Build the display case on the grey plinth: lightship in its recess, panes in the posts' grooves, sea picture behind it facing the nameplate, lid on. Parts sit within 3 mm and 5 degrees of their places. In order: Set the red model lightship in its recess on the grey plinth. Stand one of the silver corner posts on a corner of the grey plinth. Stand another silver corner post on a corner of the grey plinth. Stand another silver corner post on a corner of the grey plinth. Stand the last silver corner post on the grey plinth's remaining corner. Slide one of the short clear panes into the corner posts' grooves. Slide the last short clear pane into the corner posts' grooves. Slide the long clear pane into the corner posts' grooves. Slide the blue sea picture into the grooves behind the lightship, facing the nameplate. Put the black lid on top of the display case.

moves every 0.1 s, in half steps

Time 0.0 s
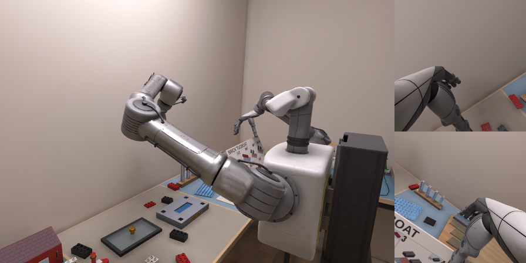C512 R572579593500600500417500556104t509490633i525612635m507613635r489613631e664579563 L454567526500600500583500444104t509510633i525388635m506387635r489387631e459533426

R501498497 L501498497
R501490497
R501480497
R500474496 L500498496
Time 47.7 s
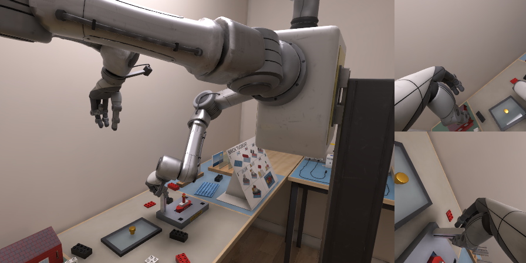C512 R465622487528583549415498552023t515531636i524570637m507569637r489541564e513530512 L432538435500600500577500436047t513481634i526418636m507417636r489457571e442479332

R503496501t499495499i501506499m500507499r500501505
R503494501t500498499i501503499m500504499r500502505
R503484501m500500499r500502504e494486501
R503472501t500501500
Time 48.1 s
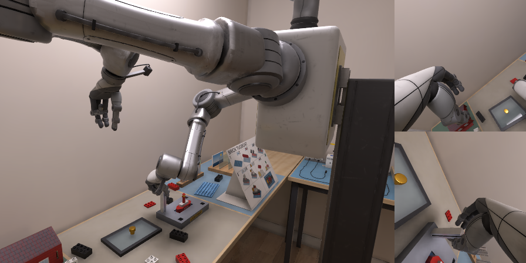C512 R465620488528583549415497552030t515528634i525573636m507574635r489543570e513529512 L432538435500600500577500436047t513481634i526418636m507417636r489457571e442479332

R503460501i500499499m500499500
R504452500
R504462500
hold
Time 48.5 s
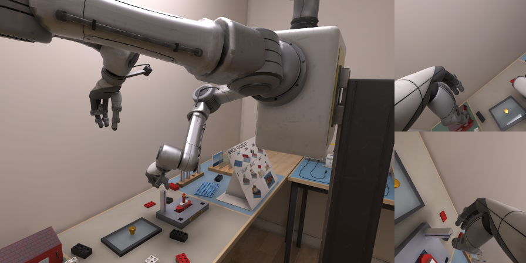C512 R465612487527583549415498552028t515529635i525572635m507573635r489544571e512524515 L432538435500600500577500436047t513481634i526418636m507417636r489457571e442479332

hold
hold
R502474499t500498499i500502500m500502500
R503444501e493462509
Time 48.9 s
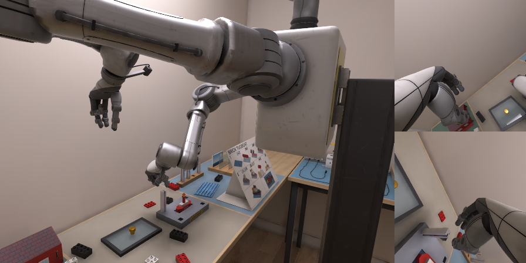C512 R465609487528583549415497552030t515528634i525573635m507574635r489544571e512522515 L432538435501600500577500436047t513481634i526418636m507417636r489457571e442479332

R503418507499502498500t500498500m500501500e493442518
R507406516501502497500e499436527
R516410541e513436545
R526426569501502497500
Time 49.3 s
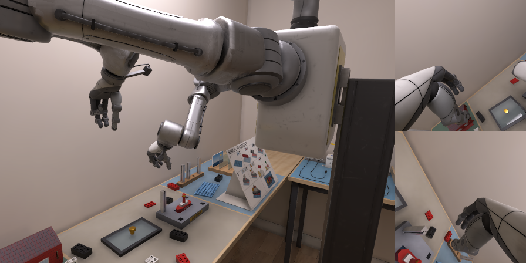C512 R467590493528582549415498553032t515526634i525574635m507575635r489544571e513509523 L432538435501600500577500436047t513481634i526418636m507417636r489457571e442479332

R533454590
R536478602
R538494608502502499500e558474568
R538498608e560472563
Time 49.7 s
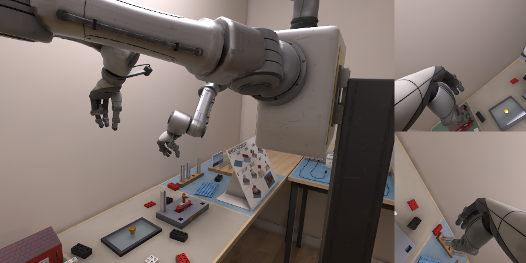C512 R475586516530582549416498554032t515526634i525574635m507575635r489544571e525501539 L432538435500600500577500436047t513481634i526418636m507417636r489457571e442479332

R537498606502502499500e562478558
R537498604e565478554
R537500606e568478551
R538500608501502497500
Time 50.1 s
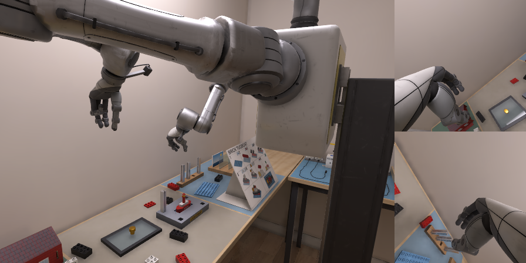C512 R483586538531581549416499555032t515526634i525574635m507575635r489544571e540495551 L432538435501600500577500436047t513481634i526418636m507417636r489457571e442479332

R538498608
R537498606e571484539
R539498605e568484531
R539498605e563486525
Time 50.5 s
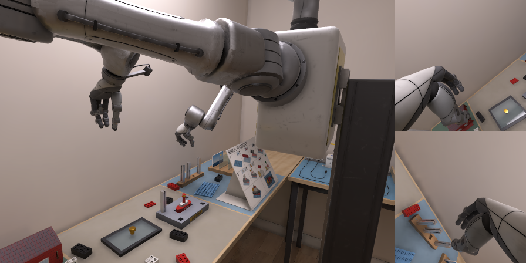C512 R491586562532581549417500555032t515526634i525574635m507575635r489544571e556492559 L432538435500600500577500436047t513481634i526418636m507417636r489457571e442479332

R537498606500502500500e560486522
R537500604e556490519
R537498604502502499500e553492516
R537502604e547500512
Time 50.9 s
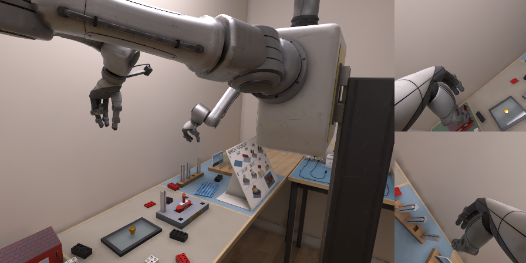C512 R499586585534580549417501556032t515526634i525574635m507575635r489544571e569488564 L432538435500600500577500436047t513481634i526418636m507417636r489457571e442478332

R534520599e536512508
R532542589e520528506
R524570564502502499500e496552502
R514590537e481570495
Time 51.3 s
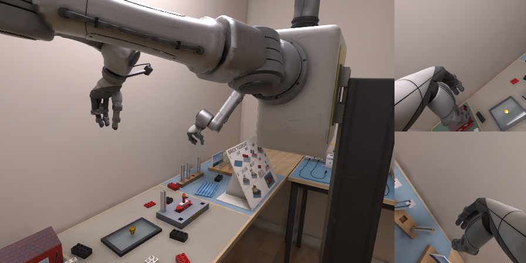C512 R505598602535580549418501557032t515526634i525574635m507575635r489544571e574493565 L433538435500600500577500436047t513481634i526418636m507417636r489457571e442479332

R506596513e474576491
R500582500e471568489
R501572493e475558487
R501558493
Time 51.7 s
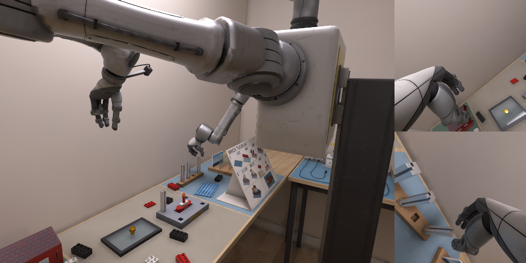C512 R505615603535580549418501557032t515526634i525574635m507575635r489544571e569507563 L432538436500600500577500436047t513481634i526418636m507417636r489457571e442479332

R503548497
R503540497
R501522497
R501506497
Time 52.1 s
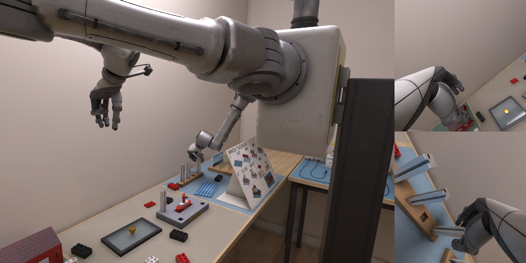C512 R505623603535580549418501557032t515526634i525574635m507575635r489544571e568515562 L432538436500600500577500436047t513481634i526418636m507417636r489457571e442479332

hold
hold
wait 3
R499498498
hold
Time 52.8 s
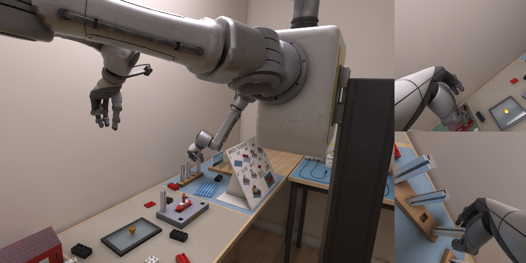C512 R505623603535580549418501557032t515526634i525574635m507575635r489544571e568515562 L432538435500600500577500436047t513481634i526418636m507417636r489457571e442479332

hold
hold
Rt502513500i501494500m500494501r500499495
hold
Ri500494500m500494501r500498495
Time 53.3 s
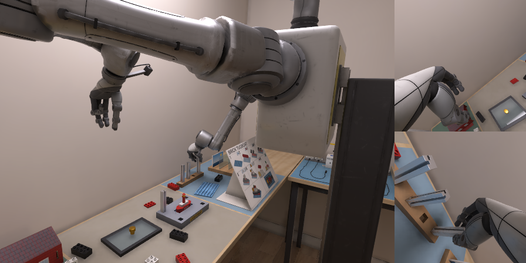C512 R505623603535580549418501557017t516537635i526569635m507570636r489543566e568515561 L432538435500600500577500436047t513481634i526418636m507417636r489457571e442479332

Ri499494500m500492499r500498496
Rt501505499m500492499
Rt502509498i499494500m500492499
Rt502513497i499494500m500491498
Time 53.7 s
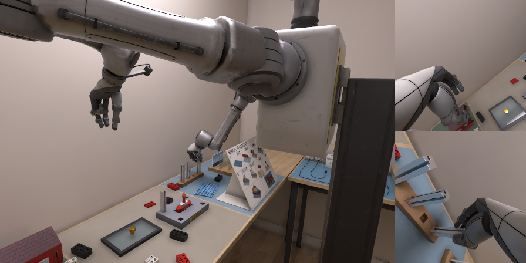C512 R505623602535580549418501557014t516536635i526566636m507566637r489541563e568515561 L432538435500600500577500436047t513481634i526418636m507417636r489457571e442479332

Rt503517495m500491497
Rt503518495i499493499
Rt504519494i499492498
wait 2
R504478498
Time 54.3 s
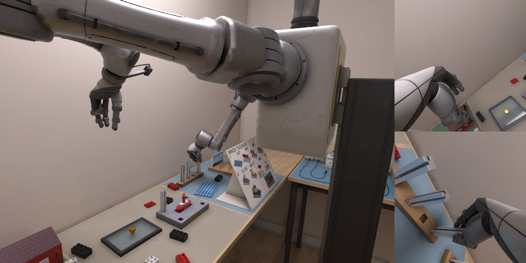C512 R504622602535580549418500557013t516537635i526566637m507565638r489541563e568515561 L432538435500600500577500436047t513481634i526418636m507417636r489457571e442479332

R504456498
R502436499e507454510
R502428499e504446509
R501436497
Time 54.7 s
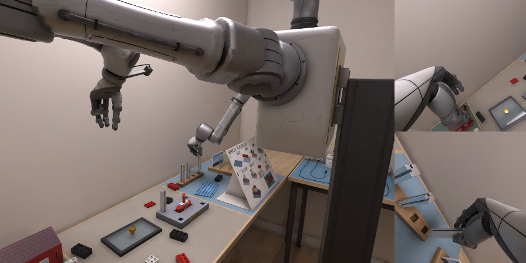C512 R505611603534580549418500557013t516537635i526566637m507566638r489541563e570505564 L433538436500600500577500436047t513481634i526418636m507417636r489457571e442479332

R501454497
R500476500
hold
hold
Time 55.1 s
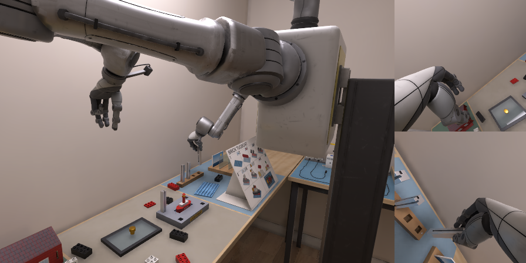C512 R505605603535580549418501557013t516537635i526566637m507566638r489541563e572501564 L432538435500600500577500436047t513481634i526418636m507417636r489457571e442479332

hold
R501472497500506500500
R501444497500514500500
R499418494503520501500e491450500
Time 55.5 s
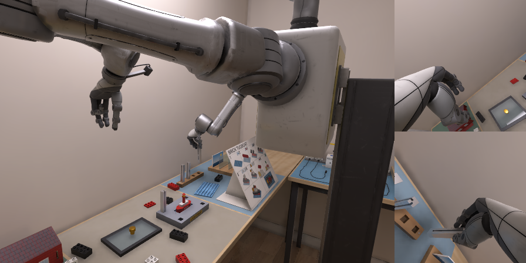C512 R504600603537580547421500561013t516537635i526566637m507566638r489541563e572497565 L432538436500600500577500436047t513481634i526418636m507417636r489457571e442479332

R499406483503526501500e488444497
R492408458500530500500e477450493
R489424430500534500500e459464487
R484450409502532499500e442478482
